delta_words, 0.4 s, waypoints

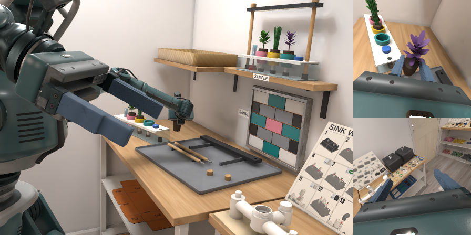R -39 93 370, 89 40 -19, -21 0 -98, 110. L 24 382 1551, -13 42 90, 99 -1 14, 38. Base. Camera 517, 1 24 97, 100 -5 0

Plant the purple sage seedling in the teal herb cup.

R right 0 L right 0 close 3 B504495514
